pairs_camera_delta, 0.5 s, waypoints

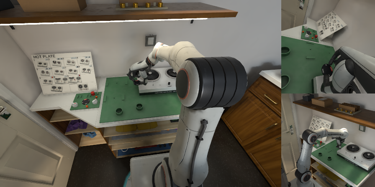R -23 -79 797, -2 70 72, -87 -36 33, 28, tips 23 32 155, 23 100 157, 9 64 89, -15 61 80, -32 60 72. Base. Head -7 46. Camera 631, 0 -70 -72

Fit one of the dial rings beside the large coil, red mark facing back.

position x=+110 y=-10 z=+5 rotation rx=-0.2 ry=+3.1 rz=+2.2 grip=-15 thumb thumb_x=+0 thumb_y=+8 thumb_z=-3 index index_x=+1 index_y=-9 index_z=-3 middle middle_x=+0 middle_y=+0 middle_z=+1 ring ring_x=+0 ring_y=+0 ring_z=+0 little little_x=+1 little_y=+0 little_z=+1
